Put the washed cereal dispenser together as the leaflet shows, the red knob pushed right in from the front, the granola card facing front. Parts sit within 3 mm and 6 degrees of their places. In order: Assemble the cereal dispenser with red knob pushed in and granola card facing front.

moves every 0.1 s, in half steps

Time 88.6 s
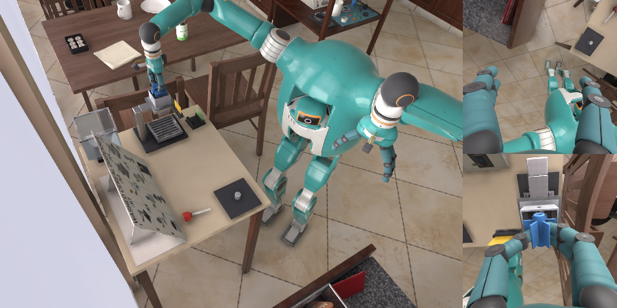C551 R439724510500600500449499586015t500484645i512516646m488516646e484665569 L592671382499600500420499561126t500575645i512426647m488426647e658648389

R500510500
R500512500
R500512500
R500510500
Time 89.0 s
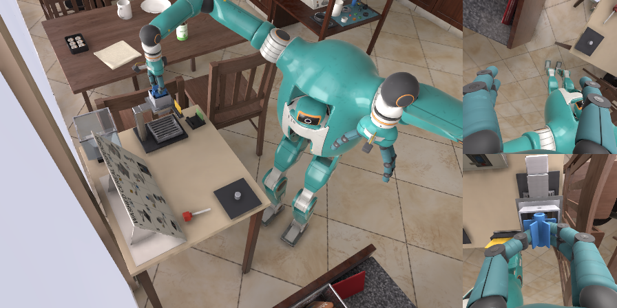C551 R439727510500600500449499586015t500484645i512516646m488516646e484666569 L592671382499600500420499561126t500575645i512426647m488426647e658648389

R500510500
R500512500
R500512500
R500512500
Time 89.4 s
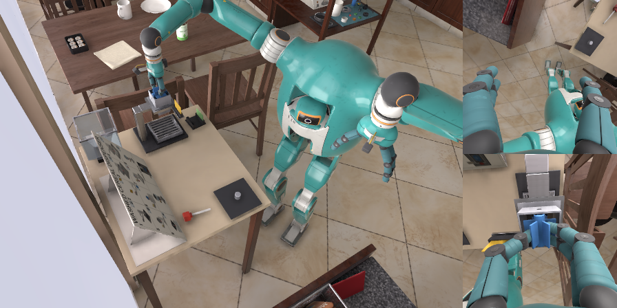C551 R439729510500600500449499586015t500484645i512516646m488516646e483666569 L592671382499600500420499561126t500575645i512426647m488426647e658648389

R500510500
R500510500
R500510500
R500508500
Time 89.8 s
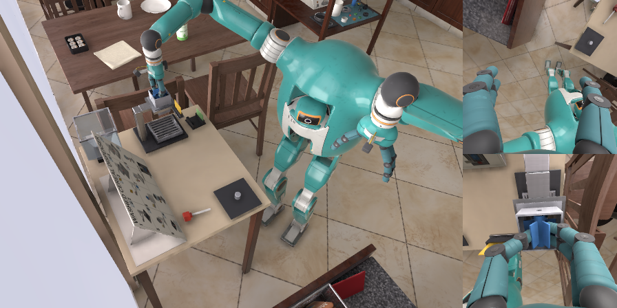C551 R439731510500600500449499586015t500484645i512516646m488516646e483666569 L592671382499600500420499561126t500575645i512426647m488426647e658648389

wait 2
R500498500t500505498i500494498
Rt500502499i500497499m500498499
R500496500t500499500i500501500m500501500
R500494500t500498500i500502500m500502500
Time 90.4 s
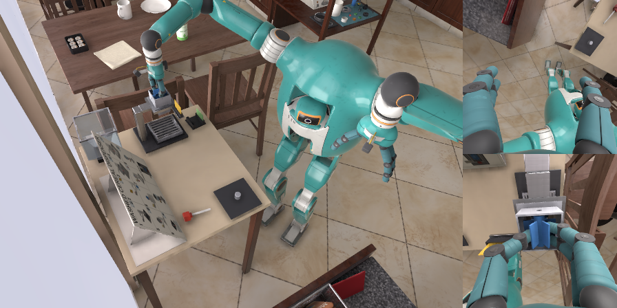C551 R439731510500600500449499586017t500483645i512516646m488517646e483666569 L592671382499600500420499561126t500575645i512426647m488426647e658648389

R500494500t500497500i500503500m500503500
R500494500t500496500i500504500m500504500
R500492500t500490500i500511500m500510500
R500488500t500496500i500505500m500504500
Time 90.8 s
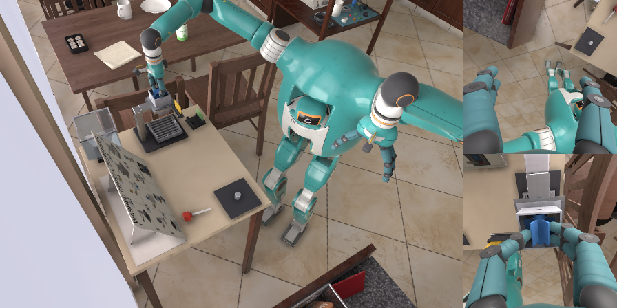C551 R439730510500600500449499586030t500477645i512523647m488523646e483666569 L592671382499600500420499561126t500575645i512426647m488426647e658648389

R500474500t500489500i500510500m500510500
R500460497t500489501i500508500m500508500
R504462487t500492501
R509474470499502499500
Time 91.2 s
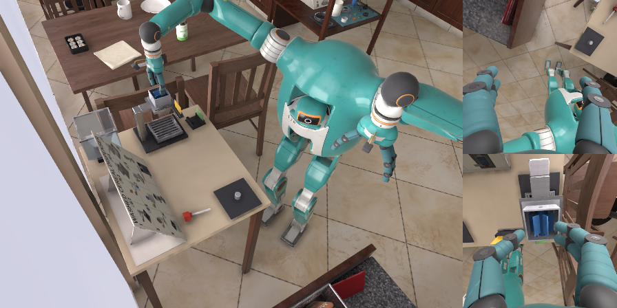C551 R439722508500600500449500586048t500466646i512532647m488531647e484665569 L592671382499600500420499561126t500575645i512426647m488426647e658648389

R517482442
R524490417496504499500e485486452
R531502399494504497500e483484442
R532516395494504497500
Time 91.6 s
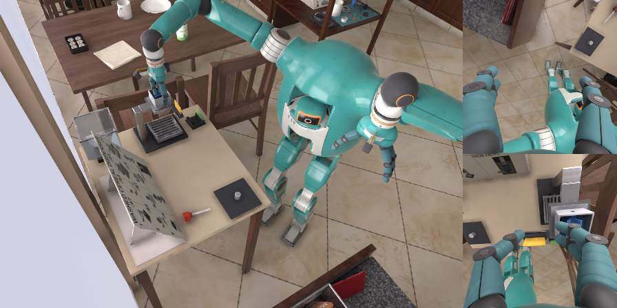C551 R445721490501600497452503588049t500466646i512532647m488532646e480663559 L592671382499600500420499561126t500575645i512426647m488426647e658648389

R532534395494504497500
R531550399494504497500
R531560402494504497500
R531562402493504499500
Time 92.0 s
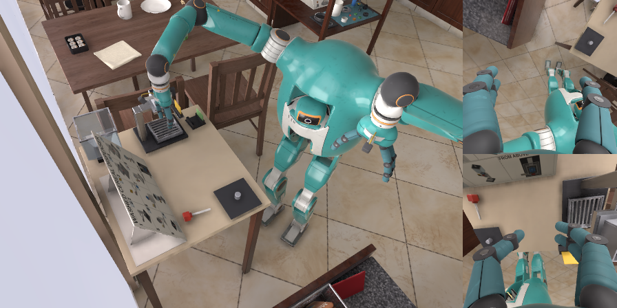C551 R452732468503600494455507589049t500466646i512532647m488532646e476664543 L592671382499600500420499561126t500575645i512426647m488426647e658648389

R532562400491504497500e489518422
R532562400493504496500e493520415
R531562402494504497500
R531562402493504499500
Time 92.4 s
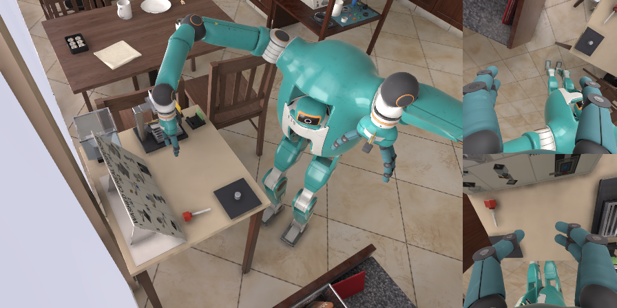C551 R458746447505599489457512590049t500466646i512532647m488532646e474669525 L592671382499600500420499561126t500575645i512426647m488426647e658648389

R531562402493504499500
R531562402494504497500
R531562402494506497500
R531562402493506499500
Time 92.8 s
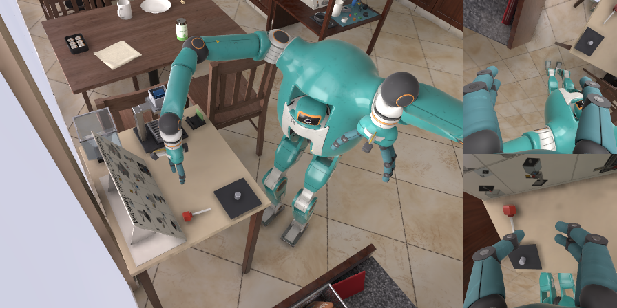C551 R465759426507599485461516591049t500466646i512532647m488532646e477679506 L592671382499600500420499561126t500575645i512426647m488426647e658648389

R531560402493504499500
R529560406493504499500
R525552422494504497500
R519540437496502499500
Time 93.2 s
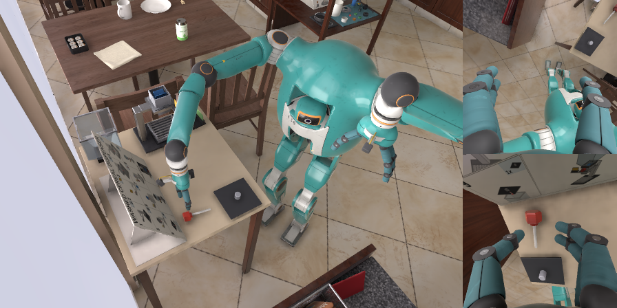C551 R471771407509598481464521591049t500466646i512532647m488532646e485691488 L592671382499600500420499561126t500575645i512426647m488426647e658648389

R511522463
R505510483
R500502494
hold
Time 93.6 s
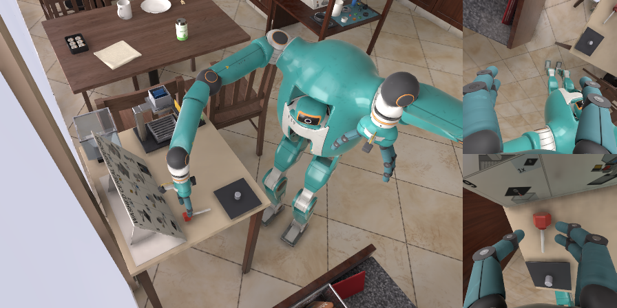C551 R472773403508598481464521591049t500466646i512532647m488532646e489695483 L592671382499600500420499561126t500575645i512426647m488426647e658648389

hold
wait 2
R499510499
R497520497497502500500
R497534494
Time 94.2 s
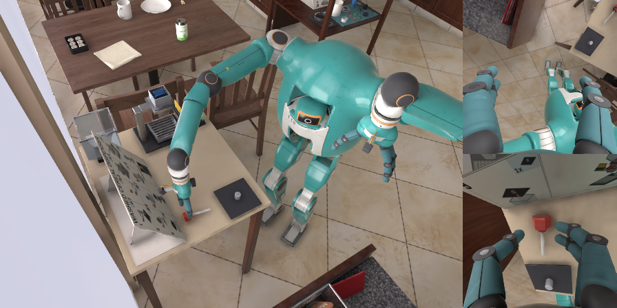C551 R472776403508598480465522591049t500466646i512532647m488532646e489697483 L592671382499600500420499561126t500575645i512426647m488426647e658648389

R494538494
R498538493
R500532494
R501524496
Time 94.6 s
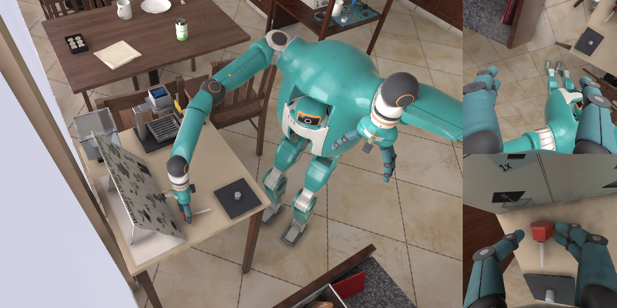C551 R471783402508598479465522591049t500466646i512532647m488532646e493703480 L592671382499600500420499561126t500575645i512426647m488426647e658648389

R500518497t500505500i500496500m500496500
R501510496t500513500i500488500m500488500
Rt500513500i500488500m500488500
R500502500t500502499i500499500m500499500
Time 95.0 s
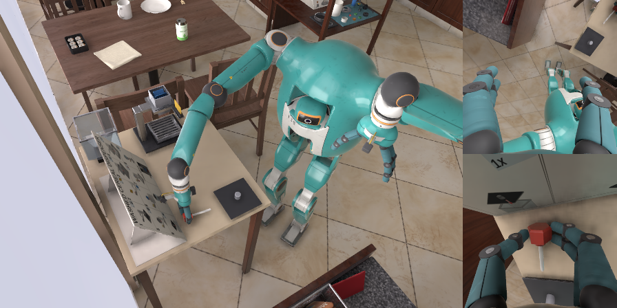C551 R471785401508597479465522591033t500475647i512524647m488525647e494705478 L592671382499600500420499561126t500575645i512426647m488426647e658648389

Rt500505498i500497499m500497499
Rt500512495i500493497m500493497
Rt500517494i500488496m500488496
hold
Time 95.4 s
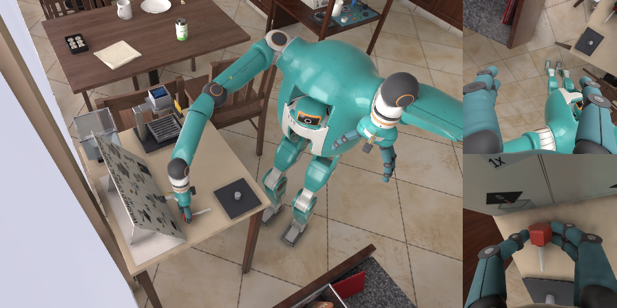C551 R471785401508598479465522591031t500476645i512524646m488524646e494705478 L592671382499600500420499561126t500575645i512426647m488426647e658648389

Ri500488497m500488497
hold
hold
R500490500
R500478500
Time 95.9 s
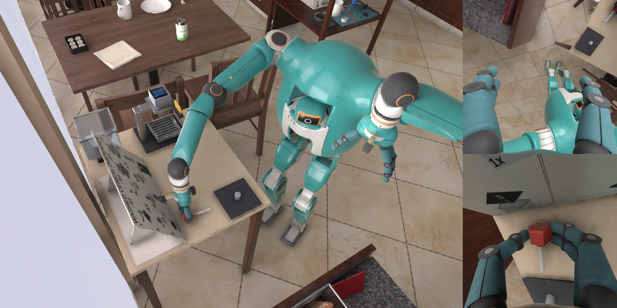C551 R471785401508598479465522591031t500476645i512524646m488524646e494705479 L592671382499600500420499561126t500575645i512426647m488426647e658648389

R502464507500504497500
R506456517501510496500
R514460541501526490500e452442553
R525466566501540482500e442436578
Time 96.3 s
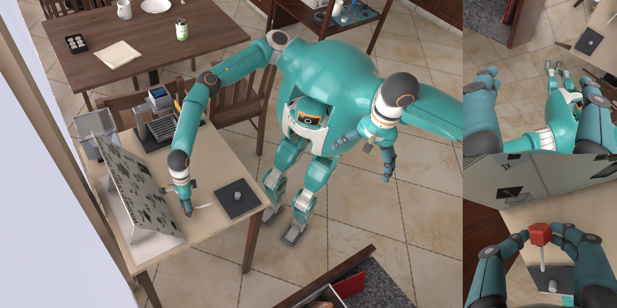C551 R473777405509597479474523594030t500476645i512524646m488524646e487696485 L592671382499600500420499561126t500575645i512426647m488426647e658648389

R536468590502554474500
R542466601504562473500
R543466608502564472500
R543466608504566470500
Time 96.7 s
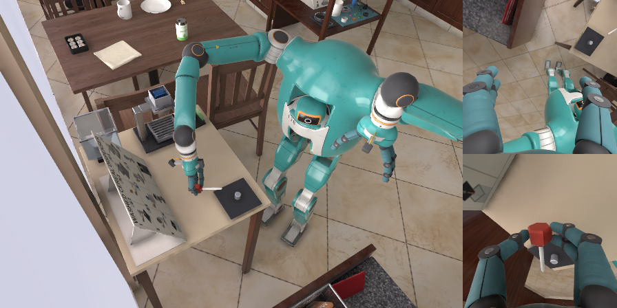C551 R481769426517595474520522595030t500476645i512524646m488524646e476682508 L592671382499600500420499561126t500575645i512426647m488426647e658648389

R542466607504566470500
R543464608504566470500e491448613
R545464609504564470500e501452617
R543464608504564470500e510462623
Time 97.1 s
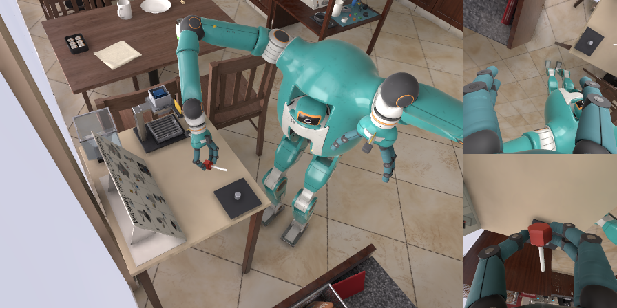C551 R491762449523591467566511575030t500476645i512524646m488524646e473671532 L592671382499600500420499561126t500575645i512426647m488426647e658648389

R539464607504564470500e520470627
R532468605504564470500
R513468604506560467500
R494470605511558463500
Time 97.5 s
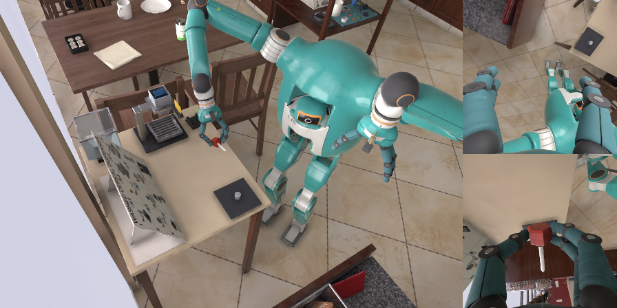C551 R497754471525587458593491537030t500476645i512524646m488524646e479667561 L592671382499600500420499561126t500575645i512426647m488426647e658648389

R472470604512556462500
R460470605513554460500
R454470608513556457500
R451470608512556459500e572524586
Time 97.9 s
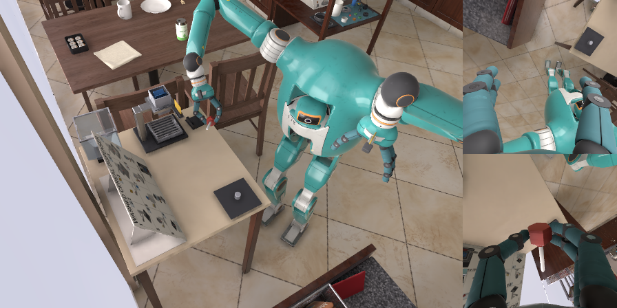C551 R490748494531583454592462495030t500476645i512524646m488524646e493670586 L592671382499600500420499561126t500575645i512426647m488426647e658648389

R451470608512554459500e571526574
R454470608512554459500e566522561
R453468607512556459500
R454470603512554459500
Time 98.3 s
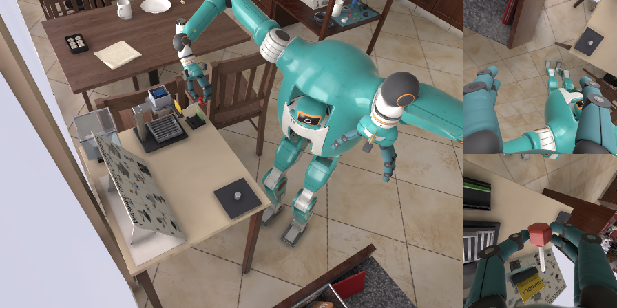C551 R480741516535577446567439457030t500476645i512524646m488524646e508675600 L592671382499600500420499561126t500575645i512426647m488426647e658648389

R459476589512546464500
R465480566509536473500e520500511
R465488533505522483500
R465494505501510493500
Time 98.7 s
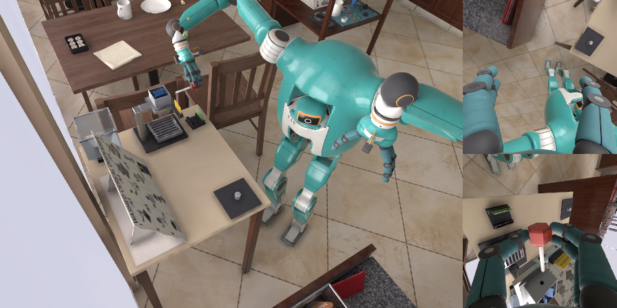C551 R472737531535572441538431438030t500476645i512524646m488524646e513675603 L592671382499600500420499561126t500575645i512426647m488426647e658648389

R473498491501502499500
R484500493
R494500497
hold
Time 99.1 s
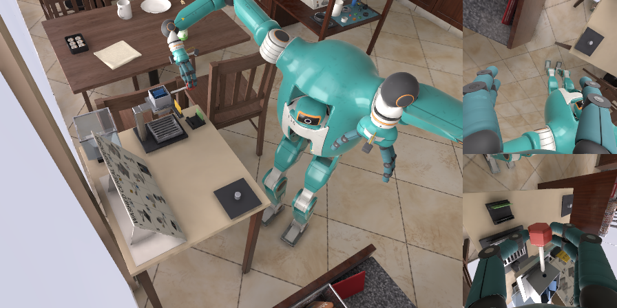C551 R468737530536573441537431437030t500476645i512524646m488524646e509674600 L592671382499600500420499561126t500575645i512426647m488426647e658648389

hold
hold
hold
R499500499
R497498497
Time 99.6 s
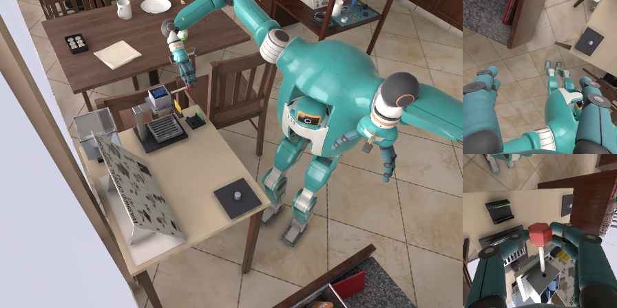C551 R468737529535573441537431437030t500476645i512524646m488524646e509674600 L592671382499600500420499561126t500575645i512426647m488426647e658648389

R496498496503502500500
R496496493504502501500
R494496492504502501500
R490498493
